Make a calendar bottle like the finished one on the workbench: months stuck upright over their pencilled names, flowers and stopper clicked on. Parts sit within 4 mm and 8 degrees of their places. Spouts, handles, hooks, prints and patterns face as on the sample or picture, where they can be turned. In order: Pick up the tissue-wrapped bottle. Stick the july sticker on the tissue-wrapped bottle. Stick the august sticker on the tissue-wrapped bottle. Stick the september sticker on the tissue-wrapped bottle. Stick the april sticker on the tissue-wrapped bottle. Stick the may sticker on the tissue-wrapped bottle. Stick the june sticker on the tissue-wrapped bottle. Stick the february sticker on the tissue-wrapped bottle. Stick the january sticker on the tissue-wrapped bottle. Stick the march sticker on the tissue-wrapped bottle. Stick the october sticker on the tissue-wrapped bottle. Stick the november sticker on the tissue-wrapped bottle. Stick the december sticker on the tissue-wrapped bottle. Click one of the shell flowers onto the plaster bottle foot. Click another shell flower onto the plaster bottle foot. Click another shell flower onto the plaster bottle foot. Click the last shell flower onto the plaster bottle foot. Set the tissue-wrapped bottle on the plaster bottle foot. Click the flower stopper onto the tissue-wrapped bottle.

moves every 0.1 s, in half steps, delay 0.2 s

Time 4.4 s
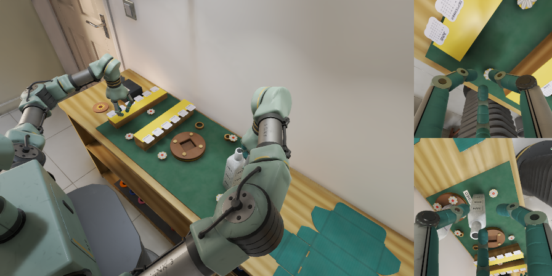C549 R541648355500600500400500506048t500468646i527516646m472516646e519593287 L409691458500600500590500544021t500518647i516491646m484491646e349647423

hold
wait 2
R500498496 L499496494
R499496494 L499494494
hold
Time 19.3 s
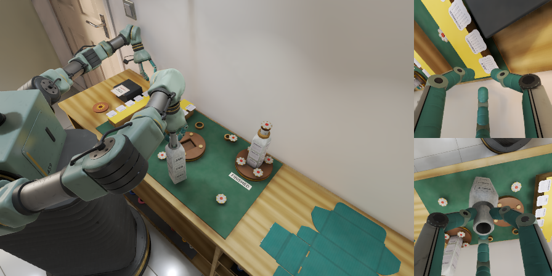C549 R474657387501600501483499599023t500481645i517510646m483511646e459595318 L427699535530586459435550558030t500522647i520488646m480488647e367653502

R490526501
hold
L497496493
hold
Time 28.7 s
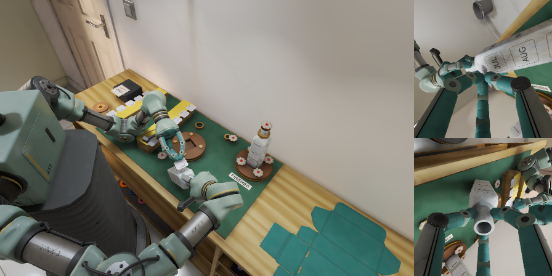C549 R494677355462570561496433575023t500481646i517511646m484511646e462635273 L480674378541542419477591535001t500511646i506498646m493496647e413703438

Rt502519490 L501524491515506503500
Rt502519490i474486484 L501524496522502510500e521470533
Rt502519490 L499522497528500516500e534452547
Rt502519490 L502520497529498517500e542440549
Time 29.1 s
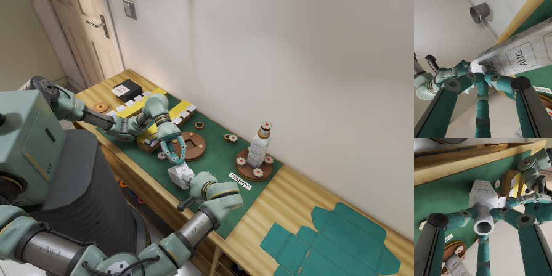C549 R494677355462570561496433575023t500481646i517511646m484511646e462635273 L481679376538549421477587543001t500511646i506498646m493496647e414702439

Rt502519490i475486484 L504516493529498517500e545440537
Rt502519490 L504510493524498514500e542446523
Rt502519490 L503506492518500509500e533458512
Rt502519490 L502504494512500508500e523470508
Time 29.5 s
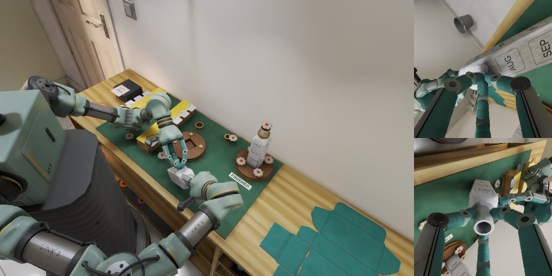C549 R494677355462570561496433575023t500481646i517511646m483511646e462635273 L482683375532565431469576557001t500511646i506498646m493496647e421692447

Rt502519490m525486484 L502504494508500506500
Rt502519490 Le511482505
Rt502519490
Rt502520490 L499500497
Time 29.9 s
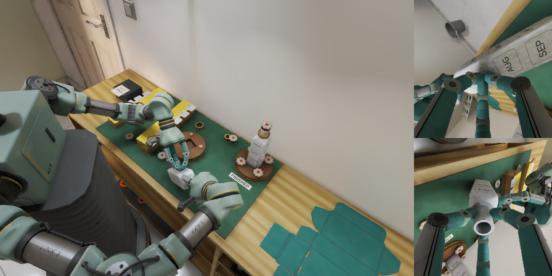C549 R494677354463570561496433575023t500481646i516510646m483510646e462635273 L482684375530571436466571562001t500511646i506498646m494496647e424687448

Rt502520490m526487484
Rt502520490 L497498501
Rt502520490 L493494503
Rt502520490i475486483 L493494507
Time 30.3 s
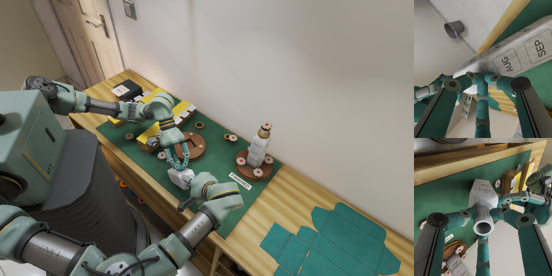C549 R494677354463570561496434575023t500481646i516511646m483510646e462635273 L482684374530571436465571562001t500511646i506498646m494496647e425686449

Rt502519490i476486484 L492496509
Rt502519490i476486485 L492498512
Rt502519490
Rt502519490
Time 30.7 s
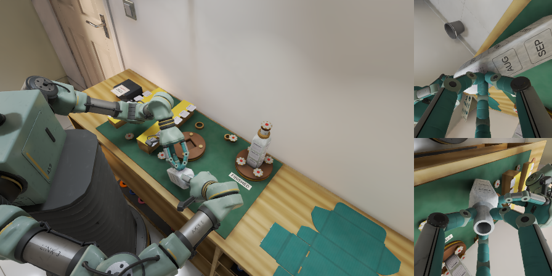C549 R494677355462570561496433575023t500481646i516511646m483511646e462635273 L482684375530571436466571562001t500512646i506498646m494496647e424686450

Rt502519490i475486484
Rt502519490
Rt502519490 L496496502
Rt502519490m526487484 L498498499t500498499i497501499m503502498
Rt502519490 L502500494t500499500i499500500m501500500
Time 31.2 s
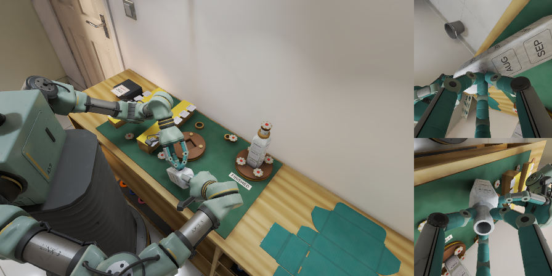C549 R494677355462570561496433574023t500481646i516511646m483511646e462635273 L481684376530571436466571562001t500512646i506498646m494496647e424687450

Rt502519490 L502506494501498498500t500502500i501499500m499499500
Rt502519490i475485483 L497512498504494493500t500503500i502499500m497499500
Rt502520490 L491518506507490490500t500504500i503498500m496499500
Rt502519490 L484524516507488490500t500507500i508495500m490497500
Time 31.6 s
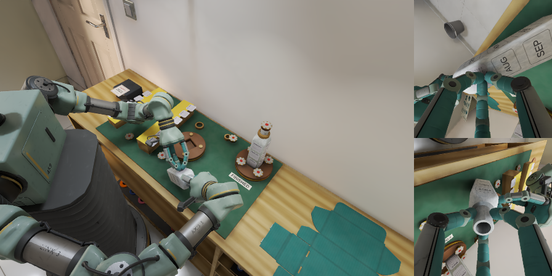C549 R494677354462570561496433575023t500481646i516511646m483510646e462635273 L482685375532571437466571562005t500514647i507497646m493493648e423687449

Rt502519490 L482520524503490492500t500510500i512492500m485494499
Rt502519490i476486484 L480510530497494493500t500506500m485493499
Rt502519490 L479496534491498492500m492496499
Rt502519490 L477484535485500490500m499499500
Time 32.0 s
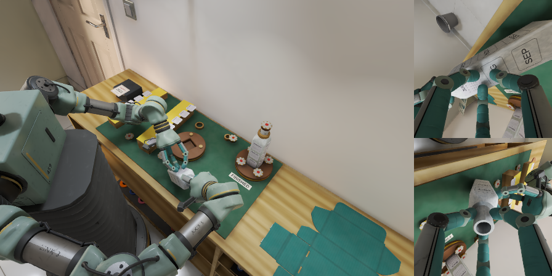C549 R494677354462570561496433575023t500481646i516510646m483511646e462635273 L480688379539570440466571561027t500523647i517491646m480489646e418691452

Rt502519490 L477478545496506495500m502501500
Rt502519490 L484480559522516507500
Rt502519490 L493486582547526517500m502501500
Rt502519490 L500494604560532526500
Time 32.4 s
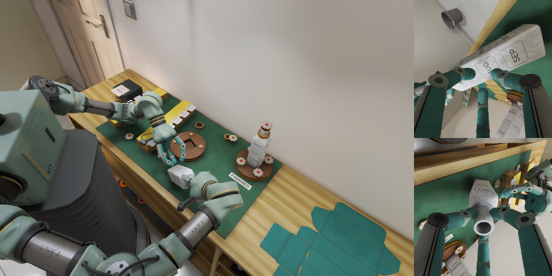C549 R494677355462570561496433575023t500481646i516510646m483511646e462635273 L476686386539569438470573562030t500523647i520489646m479488646e414691459

Rt502519490 L503500622563532528500
Rt502519490 L503500629559532530500
Rt502519490 L503502629555532530500
Rt502519490m525488485 L501504628551534532500
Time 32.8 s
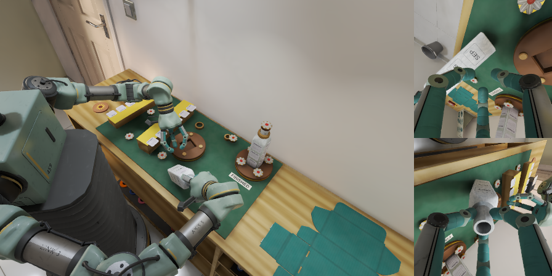C549 R494677355462570561496433575023t500481646i516510646m483511646e462635273 L476687407516592463476540588029t500523647i520489646m480489646e422666472

Rt502519490 L502508626548534532500
Rt502519490 L502510626546534536500
Rt502519490 L503512625548536539500
Rt502519490 L503516625550538543500
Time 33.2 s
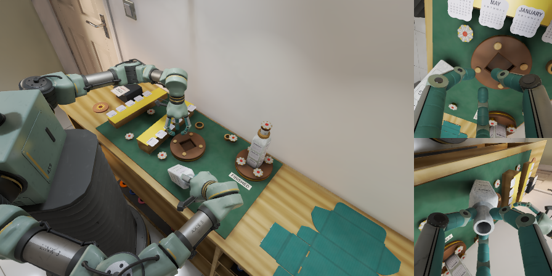C549 R494677355462570561496433575023t500481646i516510646m483511646e462635273 L476689430491599491490508599029t500523647i520489646m480489646e425645476

Rt502519490e505502511 L502520612548538544500e549418444
Rt502519490 L498528585542534542500e551442435
Rt502519490 L497526555531524533500e542470441
Rt502519490 L497516527517514518500e529492460
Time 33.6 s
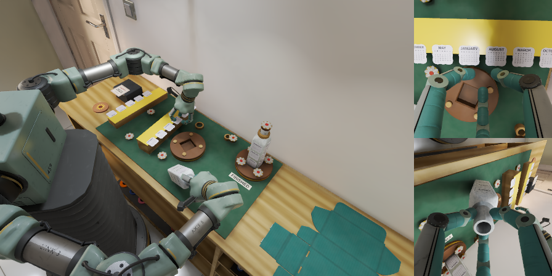C549 R494677355462570561496433575023t500481646i516510646m483511646e462635273 L476693451467592523514481597029t500523647i520489646m480489646e432630469

Rt502519490 Le513500480
Rt502519490
Rt502519490 L496500499
Rt502519490
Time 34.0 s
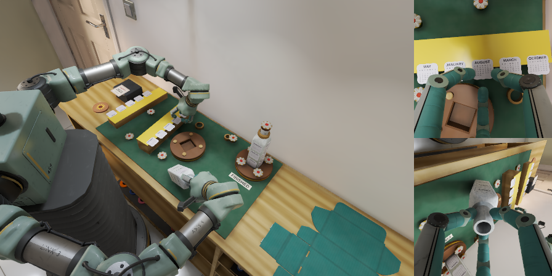C549 R494677355462570561496433575023t500481646i516510646m483511646e462635273 L476695455461587531522476594029t500523647i520489646m480489646e435629465

Rt502519490
Rt502519490
Rt502519490 L498498496
Rt502519490
Rt502519490
Rt502519490
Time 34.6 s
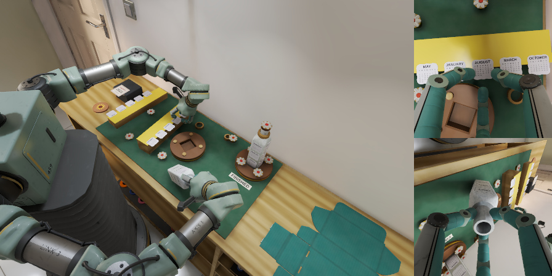C549 R494677355462570561496433575023t500481646i516510646m483511646e462635273 L476695455461587532522475594029t500523647i520489646m480489646e435629464

Rt502519490
Rt502519490
Rt502519490
Rt502519490 L505488496501494498500
Rt502519490 L516476491503488499500
Rt502519490 L517484492503486499500
Rt502519490 L511504495500490500500
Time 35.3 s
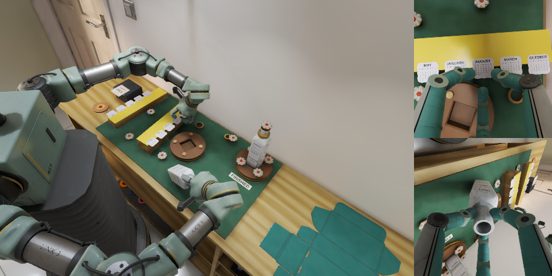C549 R494677355462570561496433575023t500481646i516510646m483511646e462635273 L477693454461587531519475595029t500523647i520489646m480489646e436628463

Rt502519490 L501516498500494500500
Rt502519490
Rt502519490
Rt502519490
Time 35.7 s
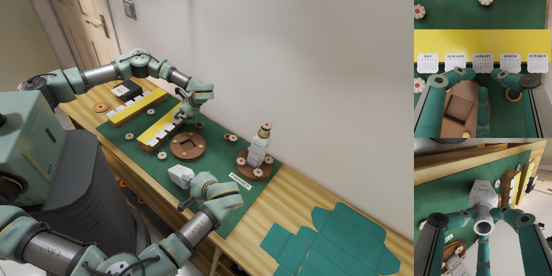C549 R494677355462570561496433575023t500481646i516510646m483511646e462635273 L479695453459586529514474596029t500523647i520489646m480489646e438629461

Rt502519490
Rt502519490 L497500501
Rt502519490 L492510504
Rt502519490 L484524509
Rt502519490 L479532513
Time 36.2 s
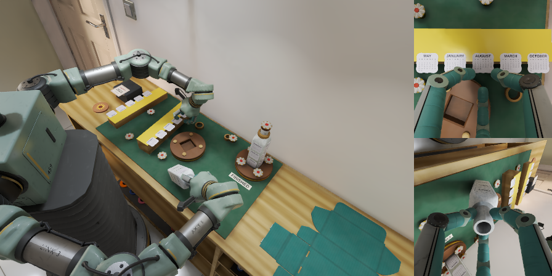C549 R494677355462570561496433575023t500481646i516510646m483511646e462635273 L479695453459586529514474596029t500523647i520489646m480489646e438630461

Rt502519490 L479532513
Rt502519490 L483524511
Rt502519490 L487516506
Rt502519490 L493508503
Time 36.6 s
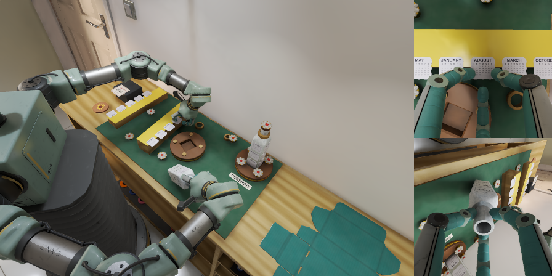C549 R494677355462570561496433575023t500481646i516510646m483511646e462635273 L476701456459586529514474596029t500523647i520489646m480489646e436634464

Rt502519490 Lt500497500i498501500m501501500
Rt502519490 Lt500495500i496502500m503502500
Rt502519490 Lt500495500
Rt502519490 Lt500495500i496502500m504502500
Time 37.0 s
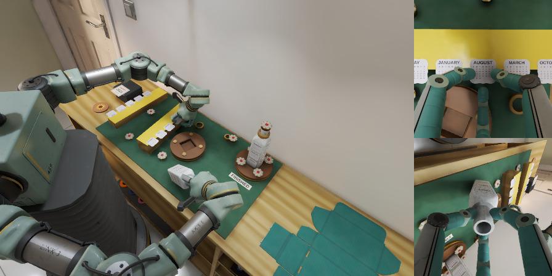C549 R494677355462570561496433575023t500481646i516510646m483511646e462635273 L475702456459586529514474596026t500520647i518490646m481489646e435634464

Rt502519490 Lt500495500i496502500m504502500
Rt502519490 Lt500495500i496502500
Rt502519490 Lt500495500i496502500m504502500
Rt502519490 Lt500495500i496502500m504502500
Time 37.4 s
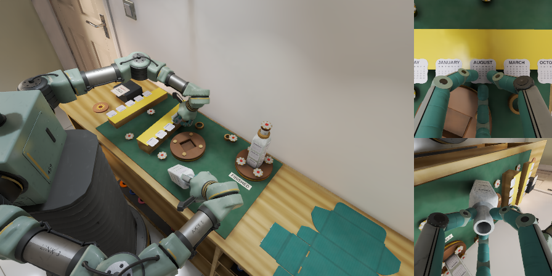C549 R494677355462570561496433575023t500481646i516510646m483511646e462635273 L475702456459586529514474596015t500514647i514492646m486492646e435634464

Rt502519490 Lt500495500i496502500m504502500
Rt502519490 Lt500495500i496502500m499500500
Rt502519490 Lt500495500i496502500
Rt502519490 Li496503500
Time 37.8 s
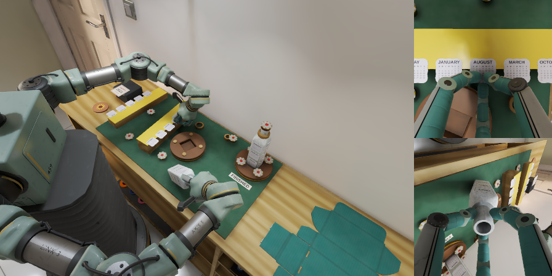C549 R494677355462570561496433575023t500481646i516510646m483511646e462635273 L475702456459586529514474596005t500508647i509495647m488493647e435634464

Rt502519490 L496496499497500501500i495503500
Rt502519490 Lt500497498i496503498m504502499
Rt502519490 Lt500495497i495503496m506503498
Rt502519490 L497492501
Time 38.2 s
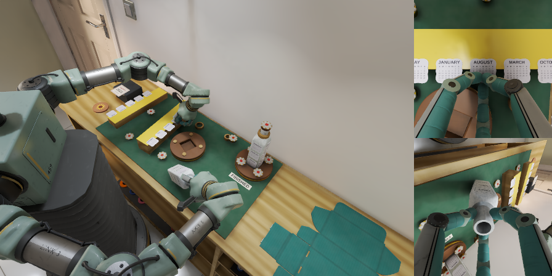C549 R494677355462570561496433575023t500481646i516510646m483511646e462635273 L475702456459587528514475596003t500506647i507495648m487493646e435634465

Rt502519490 L497484501
Rt502519490 L497470501
Rt502519490 L496458499500502500500
Rt502519490 L496456495487516498500
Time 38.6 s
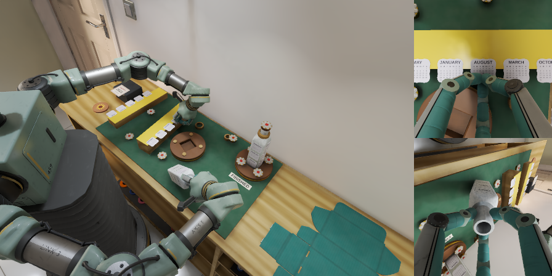C549 R494677355462570561496433575023t500481646i516510646m483511646e462635273 L475700456459587528514476596000t500505646i507495647m491494645e435633465

Rt502519490 L495462489469534499500
Rt502519490 L496470481453554498500
Rt502519490 L495478472446564498500
Rt502519490 L493482464445570492500
